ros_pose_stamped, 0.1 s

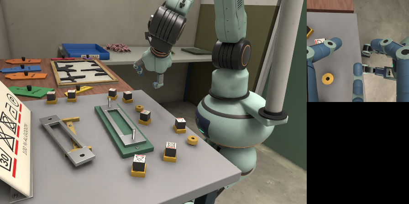R 293 57 110, -3 -69 -73, -97 19 -15, 53, tips 0 -38 147, 28 16 147, -28 16 147. Base. Camera 443 774 323, -20 -90 -39, -98 19 8
pose: {position: {x: 0.2931, y: 0.0573, z: 0.1098}, orientation: {x: 0.568, y: -0.735, z: 0.284, w: 0.237}}
gripper: {position: 0.0530}
thumb: {thumb_x: 0.0000, thumb_y: -0.0382, thumb_z: 0.1468}
index: {index_x: 0.0282, index_y: 0.0163, index_z: 0.1469}
middle: {middle_x: -0.0283, middle_y: 0.0164, middle_z: 0.1469}
base: {forward: 0.0000, left: 0.0000, turn_left: 0.000}

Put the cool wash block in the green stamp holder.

pose: {position: {x: 0.3033, y: 0.0553, z: 0.0900}, orientation: {x: 0.451, y: -0.841, z: 0.226, w: 0.197}}
gripper: {position: 0.0371}
thumb: {thumb_x: 0.0000, thumb_y: -0.0302, thumb_z: 0.1443}
index: {index_x: 0.0163, index_y: 0.0094, index_z: 0.1424}
middle: {middle_x: -0.0163, middle_y: 0.0094, middle_z: 0.1424}
base: {forward: 0.0000, left: -0.0002, turn_left: 0.000}
